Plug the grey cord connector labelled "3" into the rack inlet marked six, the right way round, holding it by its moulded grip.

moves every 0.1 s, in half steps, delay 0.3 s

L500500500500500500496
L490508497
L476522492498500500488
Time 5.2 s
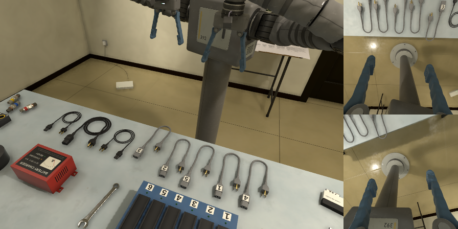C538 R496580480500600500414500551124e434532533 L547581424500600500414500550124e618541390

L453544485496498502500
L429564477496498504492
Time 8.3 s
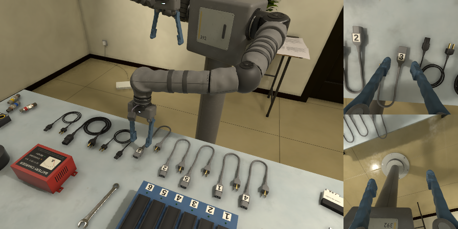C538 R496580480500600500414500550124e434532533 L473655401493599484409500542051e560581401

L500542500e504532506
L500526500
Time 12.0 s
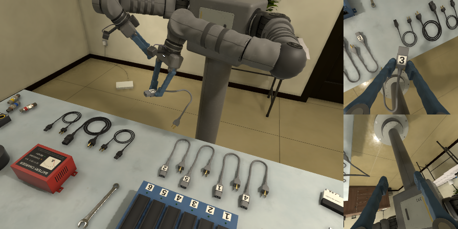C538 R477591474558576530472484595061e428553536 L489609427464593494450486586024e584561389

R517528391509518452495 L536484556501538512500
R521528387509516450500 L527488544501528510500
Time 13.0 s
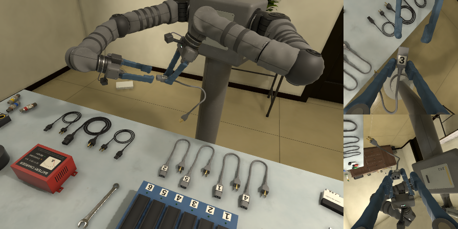C538 R482600439593530523481483597048e442574505 L498606441454588507482483597024e593564387

hold
hold
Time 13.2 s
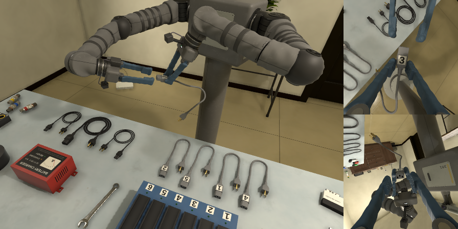C538 R483601438593528523482483597048e443574503 L498606441454588507482483597024e593564387

hold
hold
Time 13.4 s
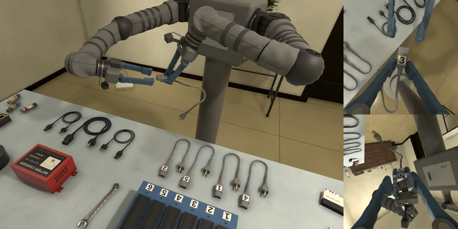C538 R483601438594527522482483597048e444574503 L498606441454588507482483597024e593564387

hold
hold
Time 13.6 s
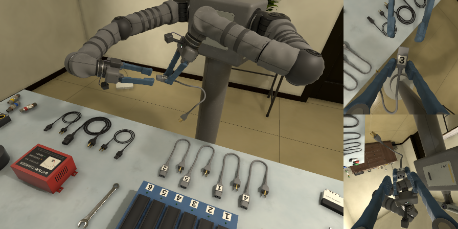C538 R483601437594527522482483597048e444574503 L498606441454588507482483597024e593564387

hold
hold
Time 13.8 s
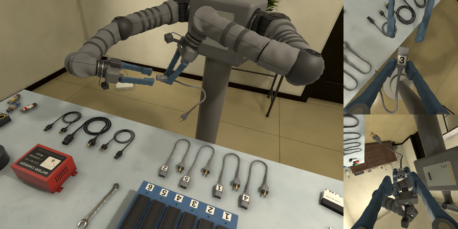C538 R483601437594527522482483597048e444574503 L498606441454588507482483597024e593564387

hold
hold
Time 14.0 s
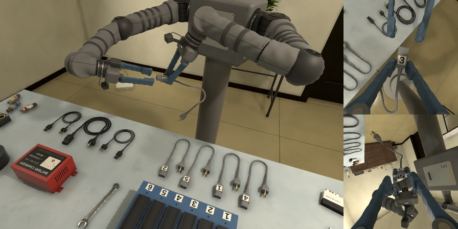C538 R483601437594527522482483597048e444574503 L498606441454588507482483597024e593564387

hold
hold
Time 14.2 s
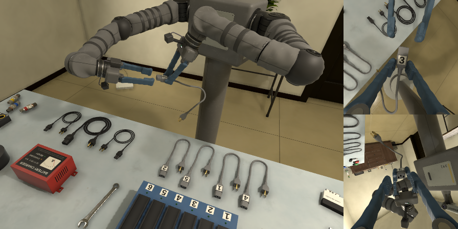C538 R483601437594527522482483597048e444574503 L498606441454588507482483597024e593564387

R514504503500500500497
R528508506500500500495
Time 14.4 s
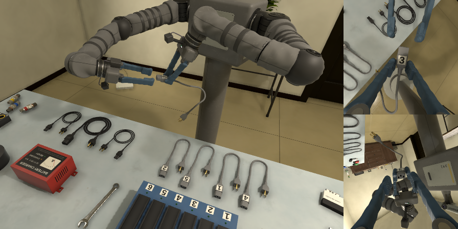C538 R483601437594527522482483597048e444574503 L498606441454588507482483597024e593564387

R544514509
R549514511
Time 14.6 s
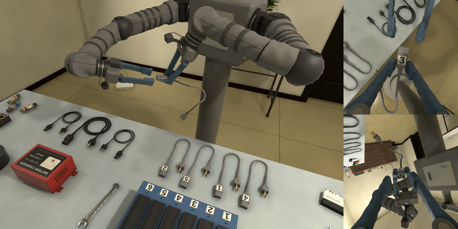C538 R483601438594527522482483597048e443575503 L498606441454588507482483597024e593564387

R547514511
R538510508500500500500
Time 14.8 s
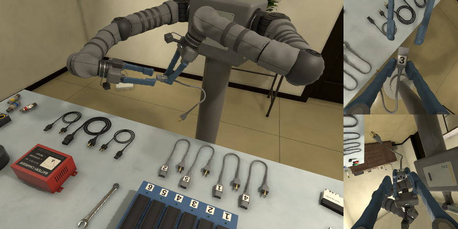C538 R486602438593527523482483597045e443576505 L498606441454588507482483597024e593564387

R524506506
R512504503
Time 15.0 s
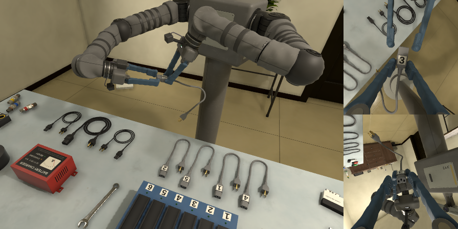C538 R490603439593528523482483597043e442579507 L498606441453588507482483597024e593564387

hold
R502500500500500500497
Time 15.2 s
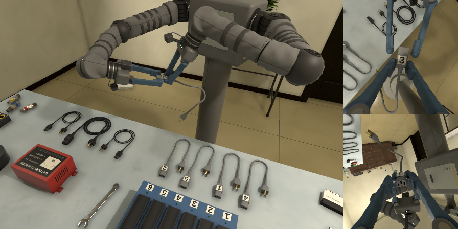C538 R492603440593528523482483597043e441580508 L498606441454588507482483597024e593564387

hold
R500500500500500500460
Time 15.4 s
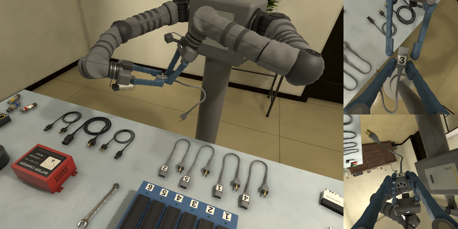C538 R493604440593528523482483597043e441580508 L498606441454588507482483597024e593564387

R500500500500500500460
R500500500500500500460
hold
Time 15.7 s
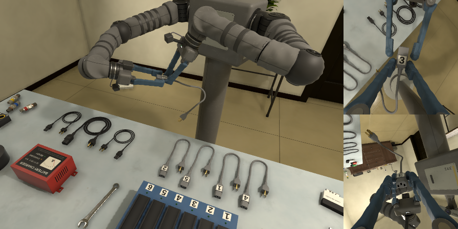C538 R493604440593528523482483597043e441580508 L498606441454588507482483597024e593564387

hold
hold
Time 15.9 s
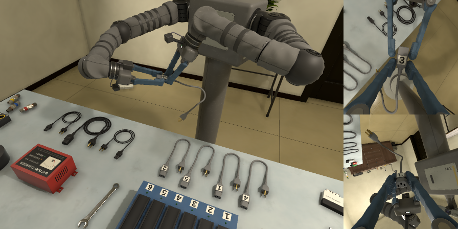C538 R493604440593528523482483597025e441580508 L498606441454588507482483597024e593564387

hold
L500500502500500500534
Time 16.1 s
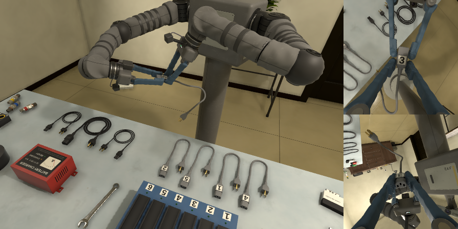C538 R493604440593528523481483597024e441580508 L498606441454588507482483597024e593564387

hold
hold
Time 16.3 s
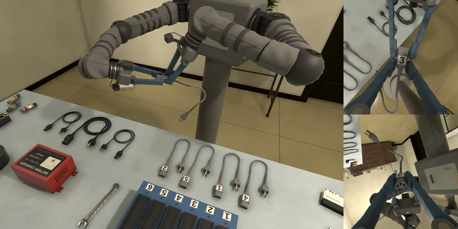C538 R493604440593528523481483597024e441580508 L498606441454588507482483597024e593564387

hold
R500500500
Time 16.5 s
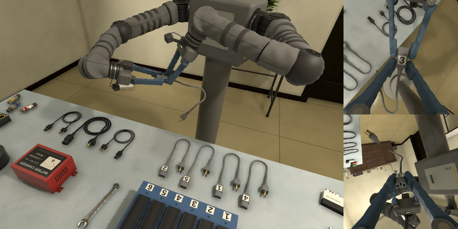C538 R493604440593528523481483597024e441580508 L498606441454588506482483597024e593564387

hold
hold
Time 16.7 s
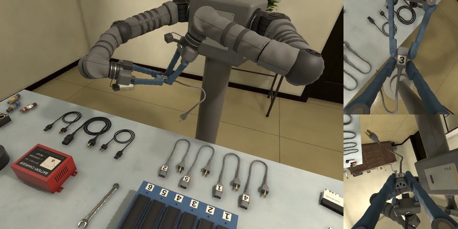C538 R493604440593528523482483597024e441580508 L498606441454588507482483597048e593564387

R500500500512504503500
R500500500532510508500
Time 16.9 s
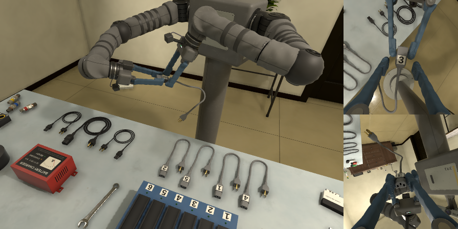C538 R493604440593528523482483597024e441580508 L498606442454588507482483597058e593564387

R500500500561518514500
R500500500589526522500
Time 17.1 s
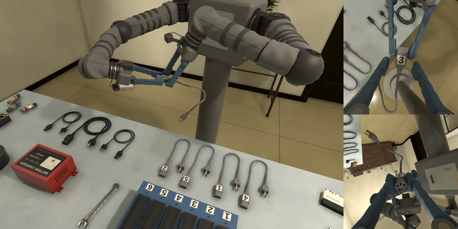C538 R493604440593528523482483597024e441580508 L498606441454588507482483597058e593564387

R500500500615534526500
R500500500630538531500
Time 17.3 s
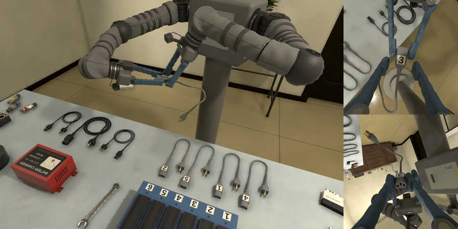C538 R493604440593528522485475596024e441580508 L498606441454588507482483597058e593564387

R500500500640542533500
R500500500644544533500
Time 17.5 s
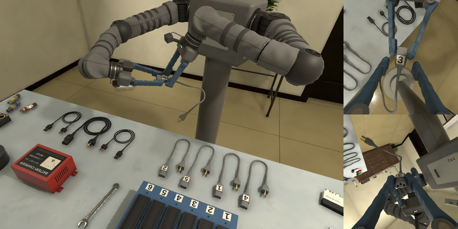C538 R493604440593528523493453588024e441579508 L498606441454588507482483597058e593564387

R500498500644544535500
R500500500646544536500
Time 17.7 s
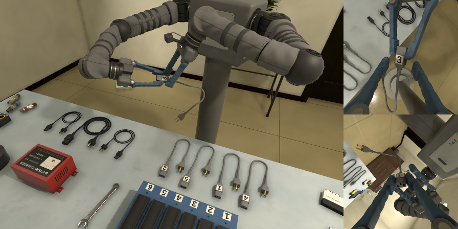C538 R493604440593528523506426567024e441578507 L498606441454588507482483597058e593564387

R500500500646544534500
R500500500646544534500
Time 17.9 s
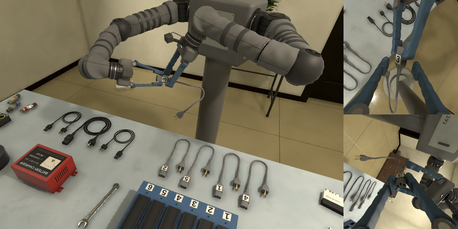C538 R493604440593528523520408533024e441576507 L498606441454588507482483597058e593564387

R500498500646544534500e498470496
R500500500646544536500
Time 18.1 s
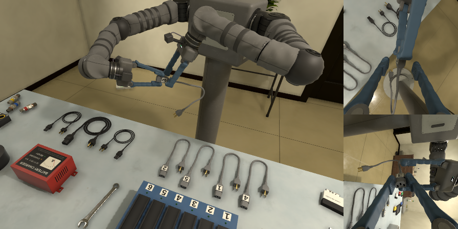C538 R493604440593528523530405494024e441575507 L498606441454588507482483597058e593564387

R500498500642542533500
R500500500636540533500
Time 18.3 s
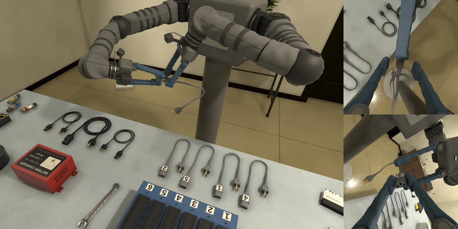C538 R493604440593528523535417456024e441573507 L498606441454588507482483597058e593564387

R500500500620536528500
R500500500599530524500
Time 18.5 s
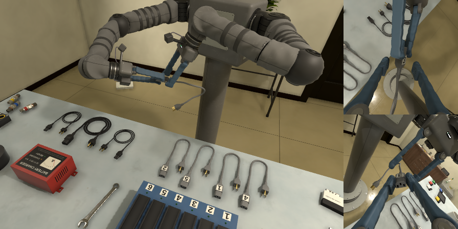C538 R493604440593528523535444425024e441570507 L498606441454588507482483597058e593564387

R500500500571522517500
hold
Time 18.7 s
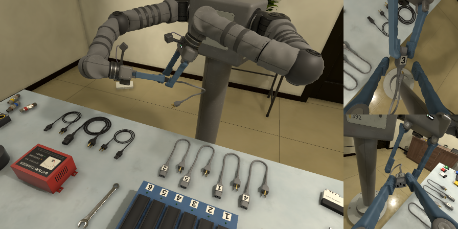C538 R493604440593528523530477407024e441569506 L498606441454588507482483597058e593564387

hold
hold
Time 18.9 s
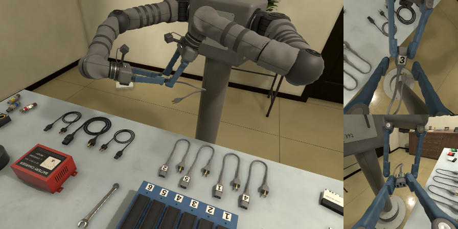C538 R493604440593528523523503403024e441567506 L498606441454588507482483597058e593564387

hold
hold
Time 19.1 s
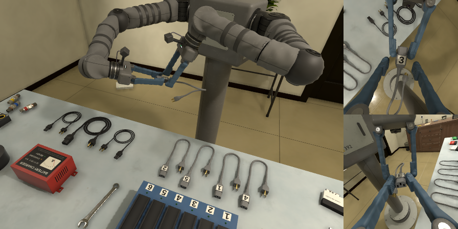C538 R493604440593528522519515403024e441567506 L498606441454588507482483597058e593564387

hold
hold
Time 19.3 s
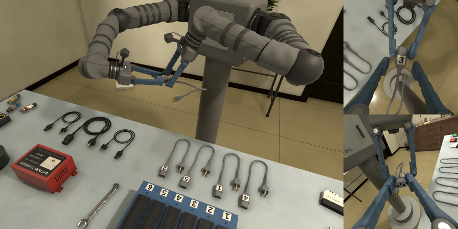C538 R493604440593528522518516403024e441567506 L498606441454588507482483597058e593564387

hold
hold
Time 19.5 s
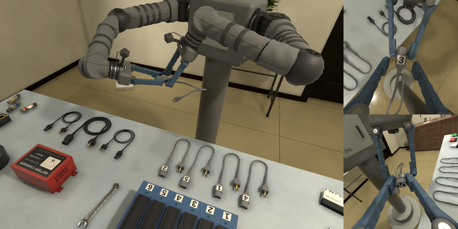C538 R493604440593528522518516403024e441567506 L498606441454588507482483597058e593564387

hold
hold
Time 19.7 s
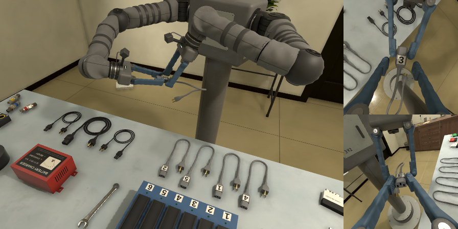C538 R493604440593528522518516403024e441567506 L498606441454588507482483597058e593564387

hold
hold
